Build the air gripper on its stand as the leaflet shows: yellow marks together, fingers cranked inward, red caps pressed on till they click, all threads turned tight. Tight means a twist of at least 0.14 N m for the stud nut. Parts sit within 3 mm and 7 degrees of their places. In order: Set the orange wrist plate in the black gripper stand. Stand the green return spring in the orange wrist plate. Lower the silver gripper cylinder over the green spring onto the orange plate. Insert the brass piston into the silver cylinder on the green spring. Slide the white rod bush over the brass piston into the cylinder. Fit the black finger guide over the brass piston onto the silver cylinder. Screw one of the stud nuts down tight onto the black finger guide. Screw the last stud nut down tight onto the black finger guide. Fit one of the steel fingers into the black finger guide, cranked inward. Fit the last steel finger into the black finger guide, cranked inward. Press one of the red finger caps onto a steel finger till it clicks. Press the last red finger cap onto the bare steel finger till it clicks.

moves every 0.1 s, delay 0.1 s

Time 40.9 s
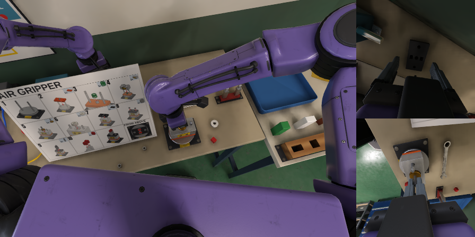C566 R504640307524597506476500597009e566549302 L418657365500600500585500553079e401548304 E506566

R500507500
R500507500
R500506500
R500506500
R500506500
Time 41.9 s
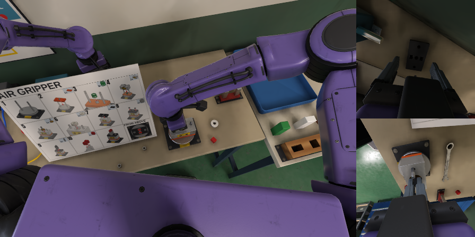C566 R504645307524597506476500597009e565552303 L418657365500600500585500553079e401548304 E506566

R500501500500500500516
hold
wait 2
R500498500
R501485500500500501500
R504470501499500503500
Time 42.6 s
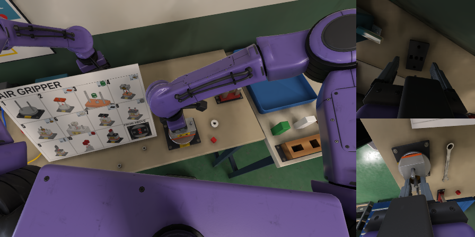C566 R504645307524597506476500597025e565552303 L418657365500600500585500553079e401548304 E506566

R521471507498500506500e540487492
R543485513498500508500e565500488
R560504518497500509500e578514483
R567518520498500509531e577522477
R563530519498500509500e568528474
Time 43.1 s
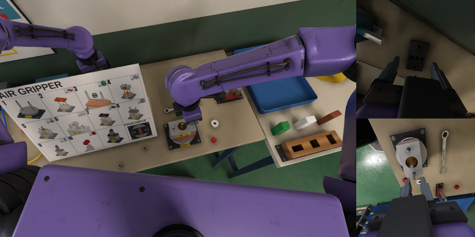C566 R515637311515599504476500597025e584549299 L418657365500600500585500553079e401548304 E506566

R555538517498500508500e557534474
R540543512498500508500
R525543508498500507500
R512532504499500505500
R505518501
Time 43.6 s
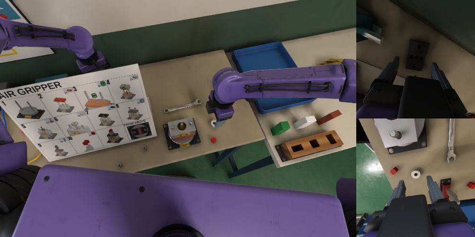C566 R536653318502600501476500597056e606563289 L418657365500600500585500553079e401548304 E506566

R501506500
hold
hold
hold
R500510500
